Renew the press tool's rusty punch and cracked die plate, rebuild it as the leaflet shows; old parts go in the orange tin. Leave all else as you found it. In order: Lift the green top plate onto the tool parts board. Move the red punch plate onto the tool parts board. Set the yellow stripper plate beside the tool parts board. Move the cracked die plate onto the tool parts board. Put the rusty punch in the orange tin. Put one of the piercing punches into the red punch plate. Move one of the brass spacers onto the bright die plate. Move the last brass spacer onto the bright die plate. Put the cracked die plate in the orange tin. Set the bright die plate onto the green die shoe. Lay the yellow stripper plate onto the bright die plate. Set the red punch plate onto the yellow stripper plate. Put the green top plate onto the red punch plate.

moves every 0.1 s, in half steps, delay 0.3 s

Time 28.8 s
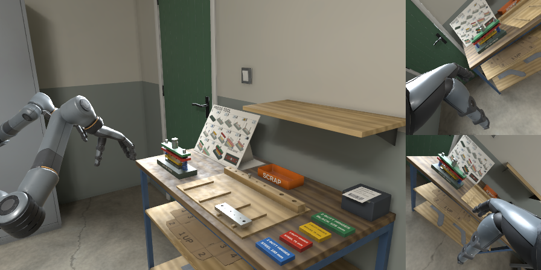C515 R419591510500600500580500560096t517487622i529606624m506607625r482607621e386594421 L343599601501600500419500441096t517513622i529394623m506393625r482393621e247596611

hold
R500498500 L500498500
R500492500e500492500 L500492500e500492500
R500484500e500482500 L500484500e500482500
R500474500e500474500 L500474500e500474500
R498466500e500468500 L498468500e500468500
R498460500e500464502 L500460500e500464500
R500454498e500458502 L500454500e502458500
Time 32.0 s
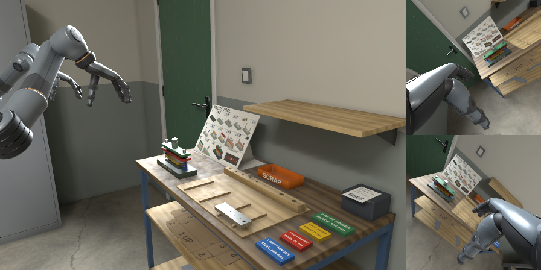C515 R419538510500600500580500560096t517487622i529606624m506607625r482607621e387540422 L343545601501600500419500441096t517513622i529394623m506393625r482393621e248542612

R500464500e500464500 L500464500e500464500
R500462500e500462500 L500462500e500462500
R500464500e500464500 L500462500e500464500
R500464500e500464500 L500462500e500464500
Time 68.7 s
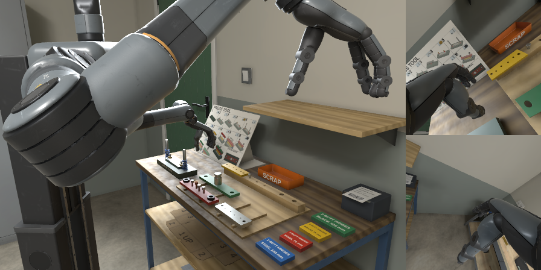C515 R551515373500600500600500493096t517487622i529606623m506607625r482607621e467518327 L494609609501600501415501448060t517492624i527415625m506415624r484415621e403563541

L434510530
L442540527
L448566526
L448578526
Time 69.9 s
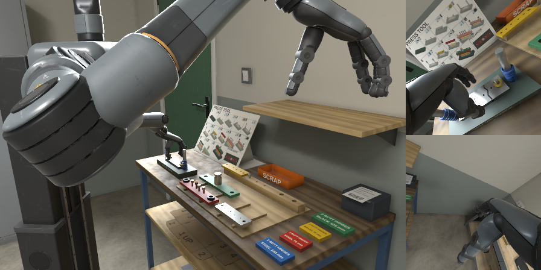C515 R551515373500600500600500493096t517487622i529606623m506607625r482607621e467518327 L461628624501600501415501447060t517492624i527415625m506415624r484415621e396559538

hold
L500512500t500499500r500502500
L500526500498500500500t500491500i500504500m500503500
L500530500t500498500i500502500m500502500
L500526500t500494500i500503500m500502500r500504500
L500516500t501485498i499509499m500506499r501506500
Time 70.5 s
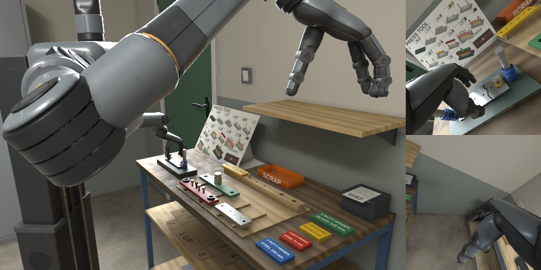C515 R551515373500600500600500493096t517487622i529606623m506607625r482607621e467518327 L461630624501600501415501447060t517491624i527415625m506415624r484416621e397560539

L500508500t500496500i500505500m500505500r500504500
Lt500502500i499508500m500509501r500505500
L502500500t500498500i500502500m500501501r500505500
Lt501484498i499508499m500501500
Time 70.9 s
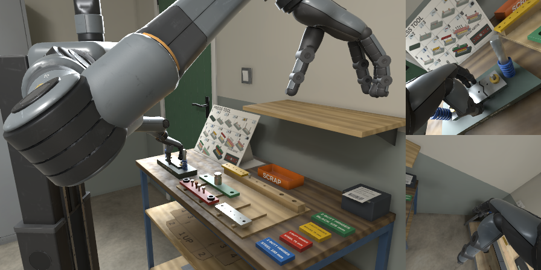C515 R551515374500600500600500493096t517487622i529606623m506607625r482607621e467518327 L461635624501600500415500447046t517483623i526421625m506419624r485421621e398561539

Lt502470493i499513497m500503498r500504499
L498496498t503466491i499516497m500507498r500505499
L500480500
L500460502t504467490i498520496m500510498
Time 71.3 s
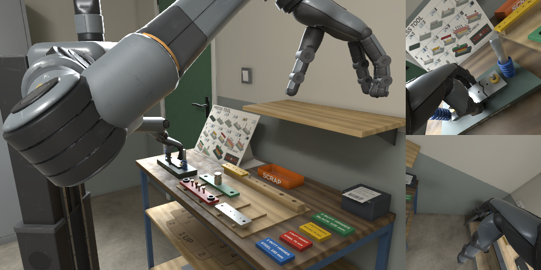C515 R551515374500600500600500493096t517487622i529606623m506607625r482607621e467518327 L461635624501600500415501447044t517483624i526424625m506422625r485424622e398561539

L500442502
L500432500m500509498e483486495
L500410500
L502396500
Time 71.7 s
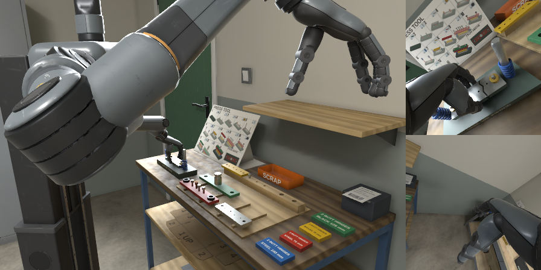C515 R551515374500600500600500493096t517487622i529606623m506607625r482607621e467518327 L461631624501600499415500447042t517482624i526423625m506423624r485423621e396559539

L504388497
L505390495e484480501
L506404491e497498496
L509428484
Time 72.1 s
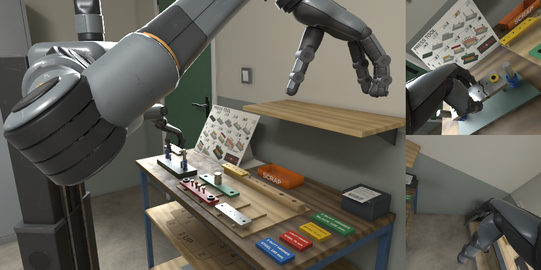C515 R551515374500600500600500493096t517487622i529606623m506607625r482607621e467518327 L461612624501600500415501447042t517481624i526423625m506423624r485423621e391553539

L522464465
L537494447
L552512428
L560518416
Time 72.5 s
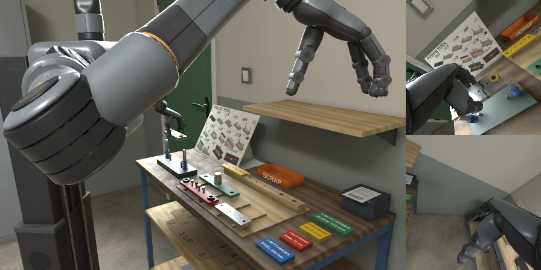C515 R551515374500600500600500493096t517487622i529606623m506607625r482607621e467518327 L463595621501600500415501447042t517481624i526423625m506423624r485423621e390553537

L563520409
L563520409
L563518411
L562518414
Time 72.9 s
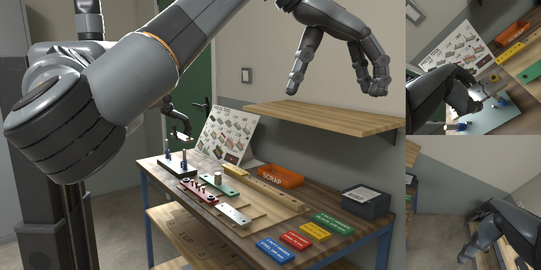C515 R551515374500600500600500493096t517487622i529606623m506607625r482607621e467518327 L474599606500600500415500447042t517481624i526423625m506423624r485423621e390559530

L562520414e521530472
L563520411e520526478
L563518409e518518489
L561518412e513510504
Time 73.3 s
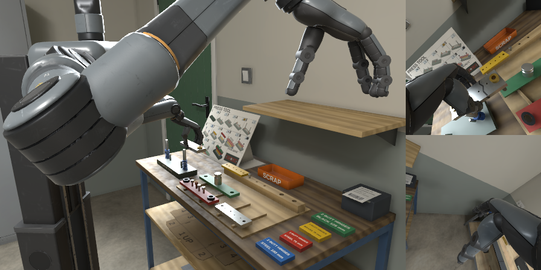C515 R551515374500600500600500493096t517487622i529606623m506607625r482607621e467518327 L488605587500600500415500447042t517481624i526423625m506423624r485423621e395566523

L560518414e522516500
L562520414e529522501
L561520412e533522504
L561518412e539526493
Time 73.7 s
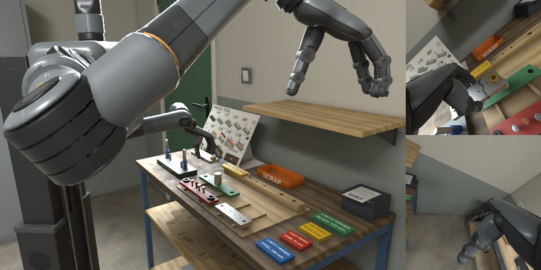C515 R551515374500600500600500493096t517487622i529606623m506607625r482607621e467518327 L502610568500600500415500447042t517481624i526423625m506423624r485423621e399570522

L561518412e544526496
L561520412e548524506
L558524414e552526495
L558528416e554524494
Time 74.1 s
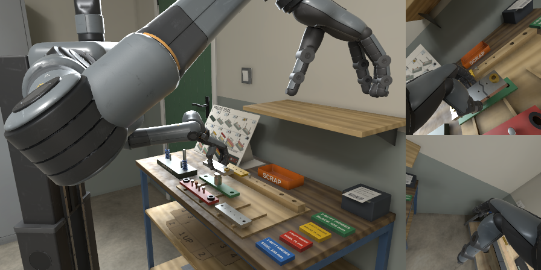C515 R551515374500600500600500493096t517487622i529606623m506607625r482607621e467518327 L515616549500600500415500447042t517481624i526423625m506423624r485423621e408575521

L558534416e557520502
L556538419e558518496
L554538419e562518493
L553536423500502498500e562514495
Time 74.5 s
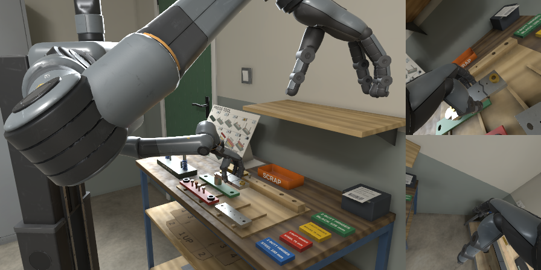C515 R551515374500600500600500493096t517487622i529606623m506607625r482607621e467518327 L529623530500600500415500447042t517481624i526423625m506423624r485423621e420580521

L542530440e551512489
L529522458e536508483
L512508477e518504489
Le506500497
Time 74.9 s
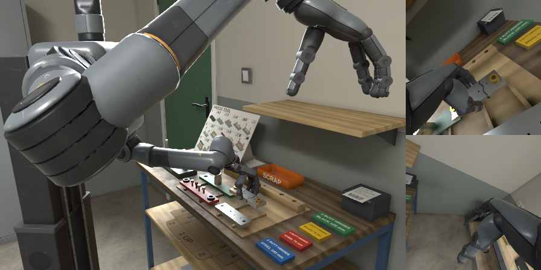C515 R551515373500600500600500493096t517487622i529606623m506607625r482607621e467518327 L541633513500600500415500447042t517481624i526423625m506423624r485423621e432584518

L498494500
hold
L498496500
L498500500
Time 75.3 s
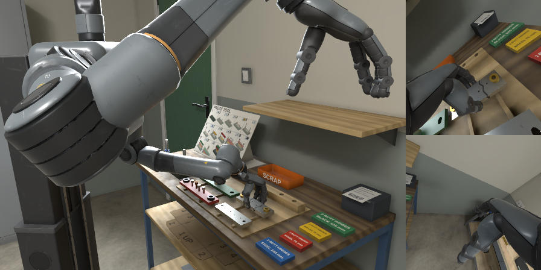C515 R551515373500600500600500493096t517487622i529606623m506607625r482607621e467518327 L544635509500600499415500447042t517481624i526423625m506423624r485423621e434584517

L498504500
L498506500498502500500
L498510500t502475494i499515497m500506499r500504499
L500506500500500500500t500491499i500505500m500502500r500501500
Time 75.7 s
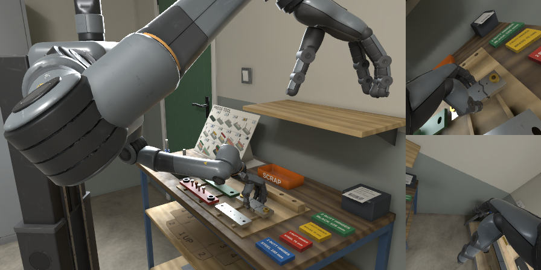C515 R551515374500600500600500493096t517487622i529606623m506607625r482607621e467518327 L544636509500600499415500447042t517481624i526423625m506423624r485423621e434584517

Lt500501500i500499500m500499500r500499500
Lt500501500i500499500m500499500r500499500
L498502500t500501500i500498500m500498500r500498500
L498490500t500502500i500498500m500497500r500497500
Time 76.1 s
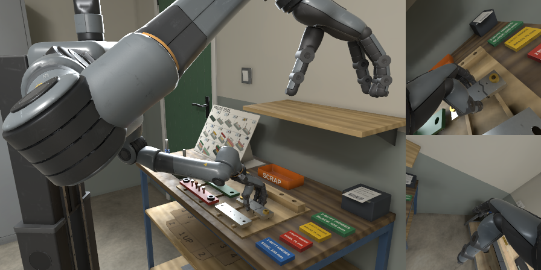C515 R550515373500600500600500493096t517487622i529606623m506607625r482607621e467518327 L544638509501600499415500448043t517482624i526423625m506422625r485423621e435584517

L498474500t500506500i500495500m500495500r500495500
L500464500t500505500r500497500
L498466500t500503500i500499500m500499500r500499500
L500478500i500502500m500502500
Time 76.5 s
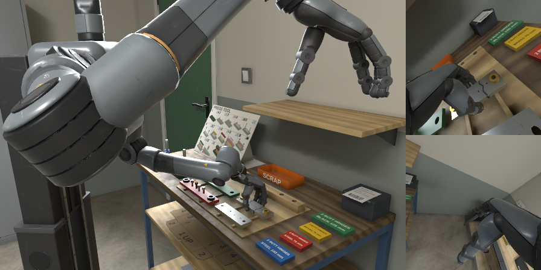C515 R551515373500600500600500493096t517487622i529606623m506607625r482607621e467518327 L544636509500600499415499448048t517485624i527420625m506419625r484420621e434584517

Lt500499500
hold
hold
hold
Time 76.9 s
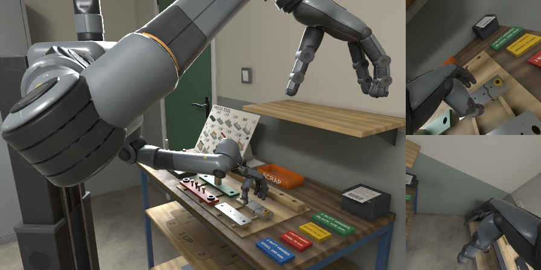C515 R551515373500600500600500493096t517487622i529606623m506607625r482607621e467518327 L543630509500600499415500448054t517489624i527418625m506418625r484418621e434584517

Lt500502500i500496500m500505498r500502499
Lt500510501i501488501m500518489r501516494
Lt500519500i502481500m500531472r503534478
Lt500522498i502480498m500531459r502537459
Lt500516497m500518465r501526457
Lm500507478r500510470
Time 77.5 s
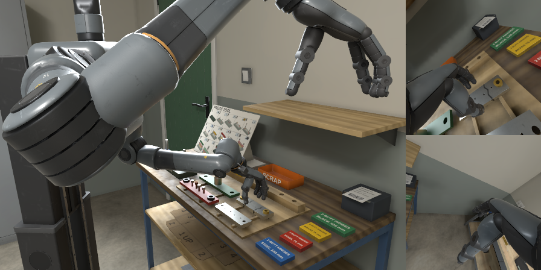C515 R551515373500600500600500493096t517487622i529606623m506607625r482607621e467518327 L543631509500600499415499448056t517494625i527411626m506431618r485428618e434584517

hold
Lm500501496r500501494
L498498500t500498501i499507502r500499496
L493490505t500492502i499513502
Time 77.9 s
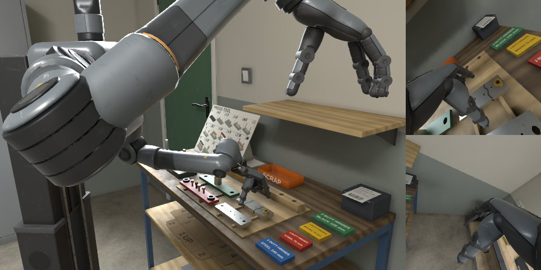C515 R551515373500600500600500493096t517487622i529606623m506607625r482607621e467518327 L543631509500600499415499448070t517512622i529395624m506456578r487460572e434584517

L482482513t500489502i498515500
L464480527t500489501i499511497
L448484540t500490498i499509491e448486526
L438486548t500490493i499511485
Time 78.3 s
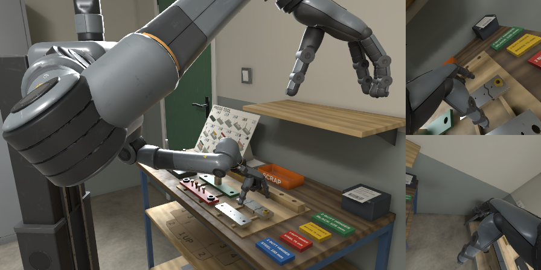C515 R551515373500600500600500493096t517487622i529606623m506607625r482607621e467518327 L542629510500600499415499448061t517508623i528404626m506456575r487460567e432584518

L432486553t500489487i499511487
L432486553500498500500t500488486i499510492
L432488553t500489490i499510498
L432488551t500489495i499505500
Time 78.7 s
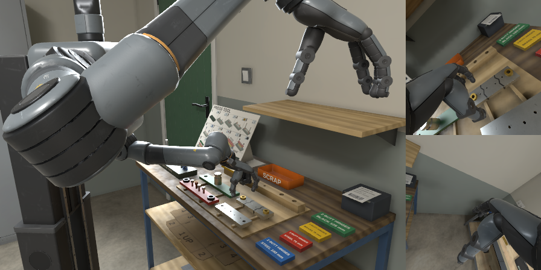C515 R551515373500600500600500493096t517487622i529606623m506607625r482607621e467518327 L531626519500600499415500448039t517494620i527420614m506456575r487460567e419580523

L430488553t500490498i499505500
L430488553502498502500t500496499i500503499
L430488553i500503500e435446514
L432490553t500499500
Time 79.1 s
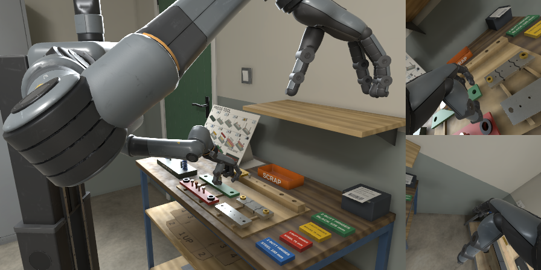C515 R551515373500600500600500493096t517487622i529606623m506607625r482607621e467518327 L516623530501600499415500447020t517480608i526430609m506456575r487460567e403571526

L434492551t500498500
L437498546t501500500i500502499
L446508540t501495498i500506497m500500497r500500498
L461528529t500499500i500501500m500500499r500500499
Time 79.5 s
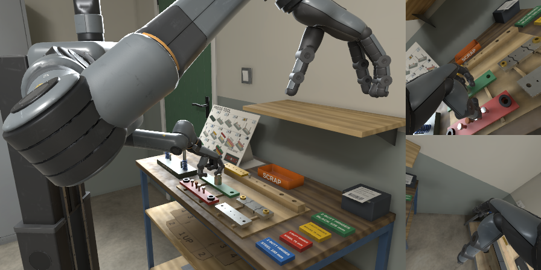C515 R551515373500600500600500493096t517487622i529606623m506607625r482607621e467518327 L501620542500600500415500447015t517477608i526433609m506456575r487460567e389559528

L473546521t500495499i500504499m500500498r500500498
L488548510t499501501i500496502m500500501r500500501
L496540503i500497501
L500522500
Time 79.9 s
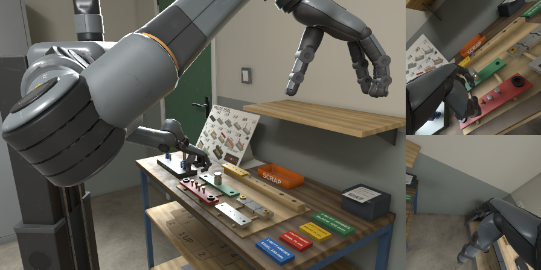C515 R551515373500600500600500493096t517487622i529606623m506607625r482607621e467518327 L490624550500600500415500447011t518473607i525436608m506456574r487460566e383553527

Lm500500501
hold
L500500500
hold
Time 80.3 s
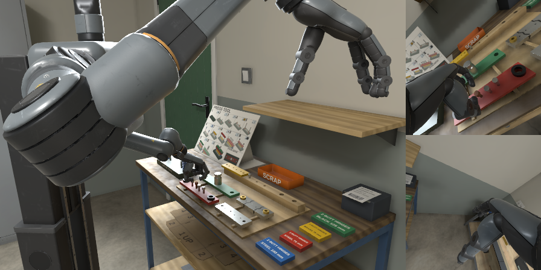C515 R551515373500600500600500493096t517487622i529606623m506607625r482607621e467518327 L489631551500600500415500447013t517474607i526434609m506456575r487460567e384555525

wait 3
L500500500
hold
hold
L500510500
L500518500
L500520500
L500516500t500497500i500503500
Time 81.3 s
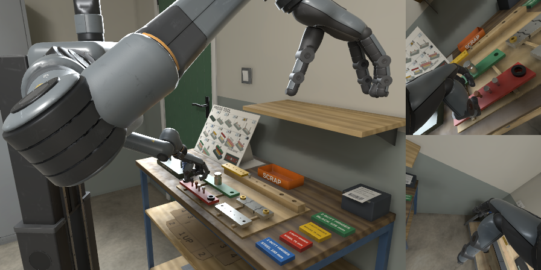C515 R551515373500600500600500493096t517487622i529606623m506607625r482607621e467518327 L490631551500600501415500447013t517474607i526434609m506456575r487460567e385555525

L500512500t500495500i499505500
L500506500
Li499505500
Li499505500
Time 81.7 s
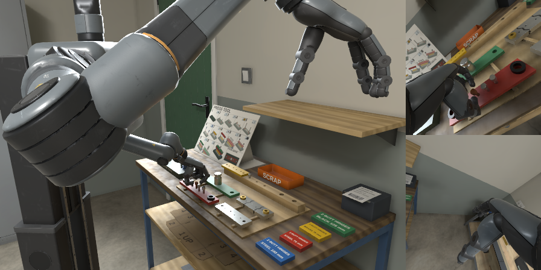C515 R551515373500600500600500493096t517487622i529606623m506607625r482607621e467518327 L490635551500600500415500447009t517472608i526436609m506456575r487460567e386557524

Lt500499500i499505500
Lt500498500
Lt500501500i500501500
Lt501499499i500502498m500500499r500500499
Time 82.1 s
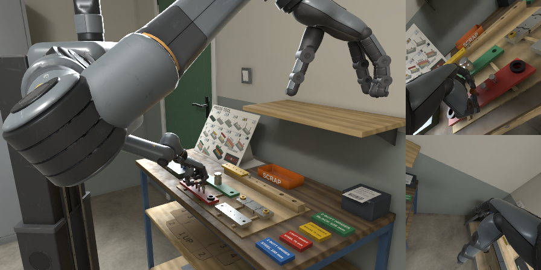C515 R551515373500600500600500493096t517487622i529606623m506607625r482607621e467518327 L490635551500600500415500447004t517469608i525442609m506456575r487460567e386557524

Lt501497498i500504497m500500497r500500497
Lt501494498i500506497
L500498500m500500497r500500497
L500482500t501494498i500506498m500500497r500500497
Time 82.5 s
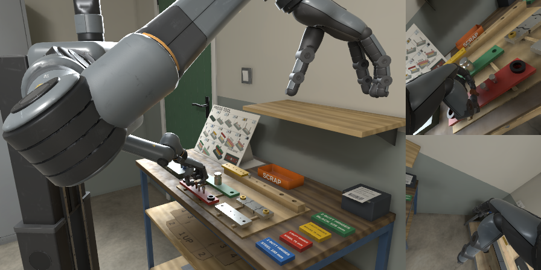C515 R551515373500600500600500493096t517487622i529606623m506607625r482607621e467518327 L490635551500600500415500447003t517469607i525443608m506456574r487460566e386557524

L500464500t501494498m500500497r500500497
L500446500m500500497r500500497e487474519
L502438502m500500497r500500497e488472523
L519444505e503488526
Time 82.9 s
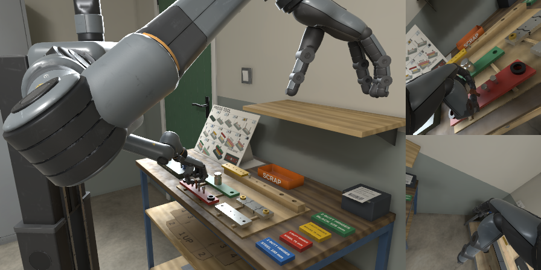C515 R551515373500600500600500493096t517487622i529606623m506607625r482607621e467518327 L490631551500600501415500447001t517468607i525444609m506456570r487459562e385555524

L540458507m500500497r500499497e520510533
L567468512500500498500e544530543
L586474517m500500497e565544547
L597482517502500498500e579548545
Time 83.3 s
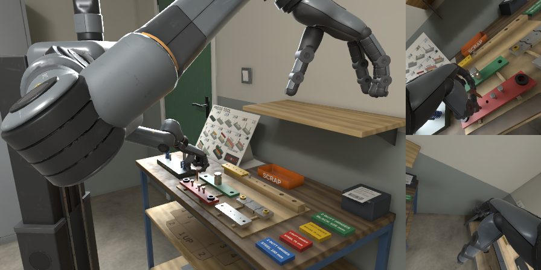C515 R550515373500600500600500493096t517487622i529606623m506607625r482607621e467518327 L494620552500600500415501447001t517468607i525444609m506456567r487459559e385553530

L599492519503500495500m500499498r500499499e586548537
L599502519505500495500e589546529
L599508517505500493500e589542520
L601510516505500493500e588536515
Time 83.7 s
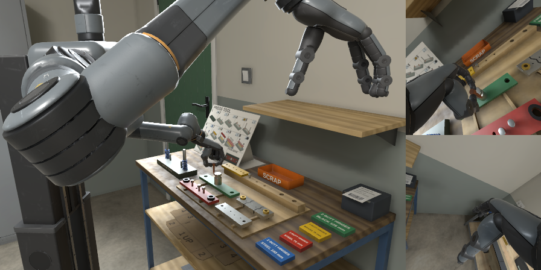C515 R551515374500600500600500493096t517487622i529606623m506607625r482607621e467518327 L514616555503600501415503447001t517468607i525444609m506456564r487458557e402563540

L599512517504500491500e587530509
L599512517504500491500
L599510517504500491500
L599510517504500491500
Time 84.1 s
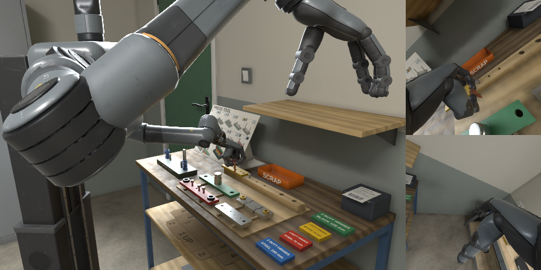C515 R551515373500600500600500493096t517487622i529606623m506607625r482607621e467518327 L536618559507600504416508447002t517468607i525444609m506455563r486458556e421571543

L599512519504500491500
L599512519505500493500
L599510517505500493500e592498493
L599510517505500493500
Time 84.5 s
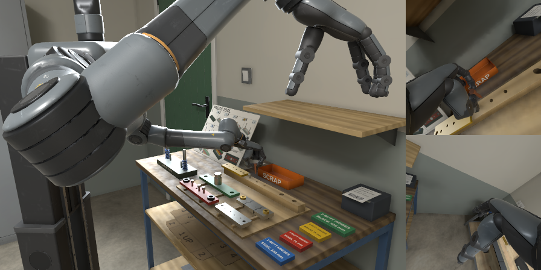C515 R551515373500600500600500493096t517487622i529606623m506607625r482607621e467518327 L558621563513599506416514447002t517468607i525444609m506455563r486458556e441575543

L599510519505500493500
L597512517503500493500
L593510518503500495500
L574508515
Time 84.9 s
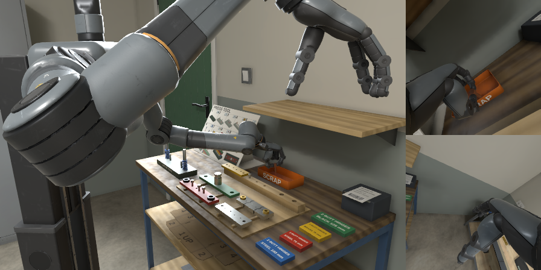C515 R551515373500600500600500493096t517487622i529606623m506607625r482607621e467518327 L580623566517598509417519447002t517468607i525444609m506455563r486458556e462573540

L552506509
L525504504
hold
L498500500
